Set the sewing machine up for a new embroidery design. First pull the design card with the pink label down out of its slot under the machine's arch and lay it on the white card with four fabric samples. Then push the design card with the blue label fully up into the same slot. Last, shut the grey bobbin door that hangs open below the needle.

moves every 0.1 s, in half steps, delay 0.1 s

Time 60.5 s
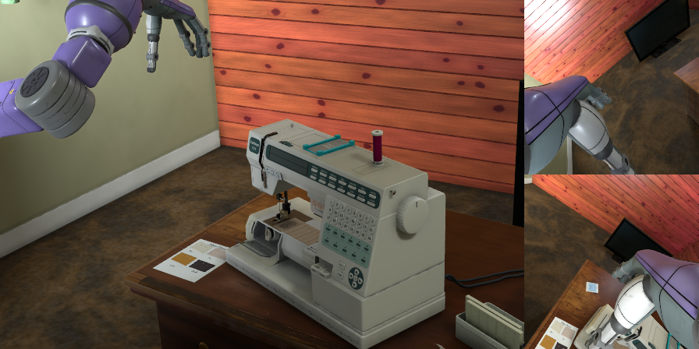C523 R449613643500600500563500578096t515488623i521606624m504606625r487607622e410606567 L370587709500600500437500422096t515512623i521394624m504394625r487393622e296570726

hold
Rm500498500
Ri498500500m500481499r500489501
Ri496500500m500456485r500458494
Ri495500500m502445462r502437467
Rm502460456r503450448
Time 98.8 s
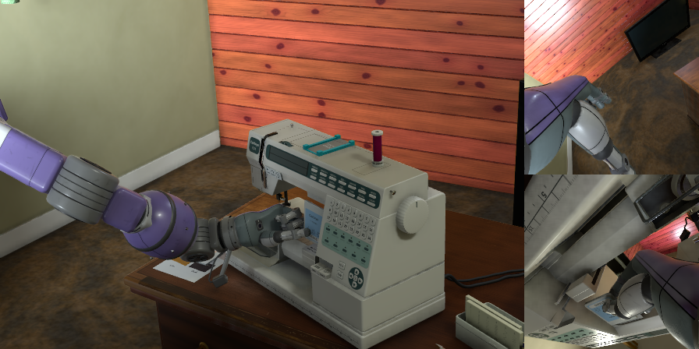C523 R506684597567473431572500569000t515541624i516555626m507545563r490542556e414647574 L370587709500600500437500422096t515512623i521394624m504394625r487393622e296570726

hold
R502500501
hold
R500500500
hold
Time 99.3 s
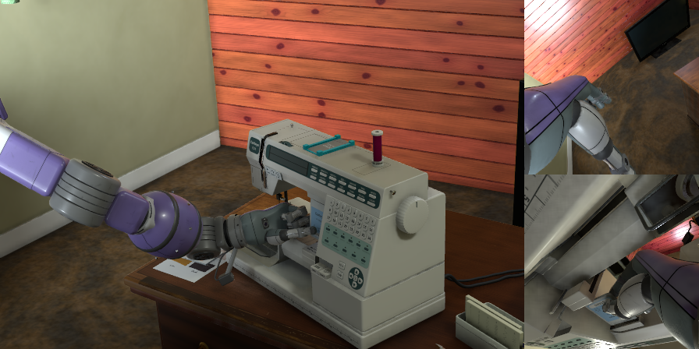C523 R508684598567473431572500570000t515541624i516555626m507545563r490542556e414649576 L370587709500600500437500422096t515512623i521394624m504394625r487393622e296570726

R500498498
R501494498
hold
hold
hold
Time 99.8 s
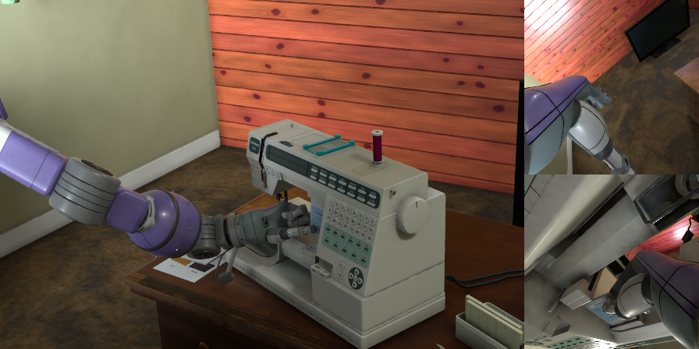C523 R508684598567473431572500570000t515541624i516555626m507545563r490542556e414649575 L370587709500600500437500422096t515512623i521394624m504394625r487393622e296570726

R500498500
R500494498
R500492498
R500494500
R500496500
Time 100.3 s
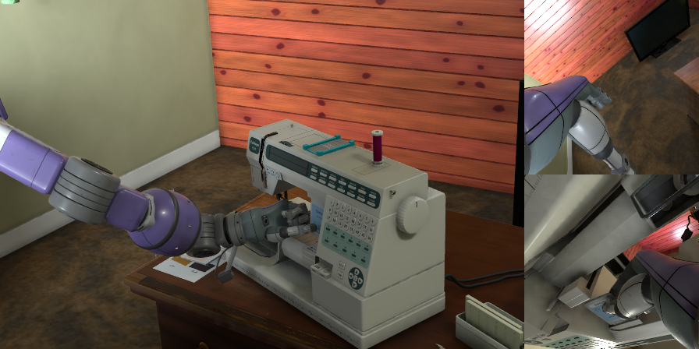C523 R508683598567473431572501570000t515541624i516555626m507545563r490542556e414648575 L370587709500600500437500422096t515512623i521394624m504394625r487393622e296570726

hold
hold
R500502500
R500504500
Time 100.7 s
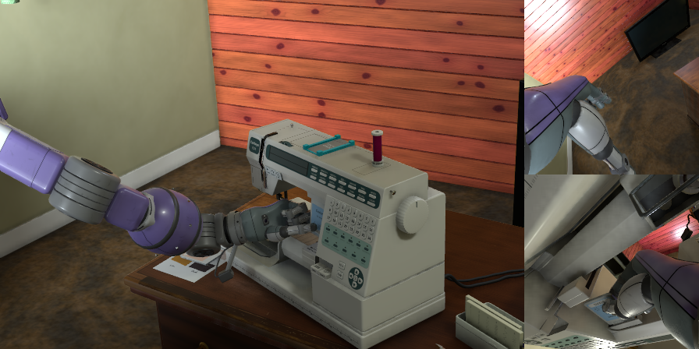C523 R508682598567473431572501570000t515541624i516555626m507545563r490542556e414648575 L370587709500600500437500422096t515512623i521394624m504394625r487393622e296570726

R498506500497502497500
R498508500495504495500
hold
hold
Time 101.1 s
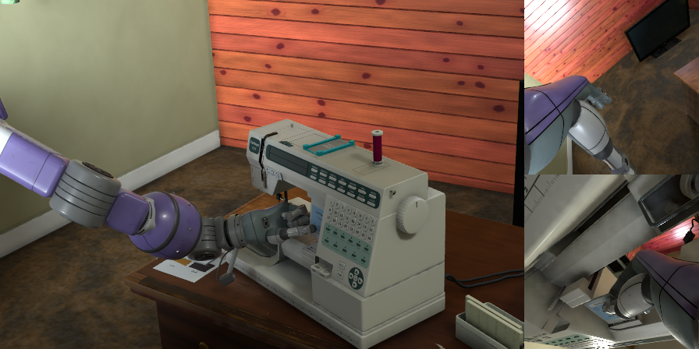C523 R508683598565470430573500568000t515541624i516555626m507545563r490542556e414650576 L370587709500600500437500422096t515512623i521394624m504394625r487393622e296570726

hold
hold
R502500500498502500500
R502498500
